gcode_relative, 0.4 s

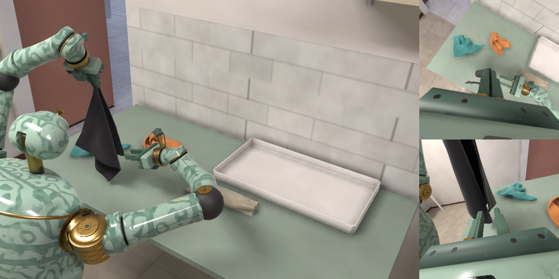R 548 2 155, -9 97 -25, 100 9 -1, 24. L 505 94 417, 55 17 -82, 28 -96 0, 3. Base. Camera -374 -944 972, 72 48 -50, 56 -83 2

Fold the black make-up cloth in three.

T1 G91 G1 X-2.9 Y30.7 Z-8.5 A0.5 B-0.2 C0.0 S23.6
T2 G91 G1 X0.0 Y0.0 Z0.0 A0.0 B0.0 C0.0 S3.3
